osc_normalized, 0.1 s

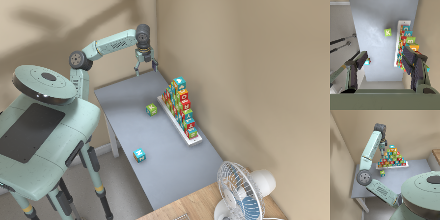R 650 -178 382, 2 0 -100, 76 -65 1, 88. Camera -559 -819 1620, 60 27 -75, 39 -92 -1

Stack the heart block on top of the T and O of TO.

[-0.023, 0.089, -0.063, 0.000, 0.000, 0.000, -0.67]
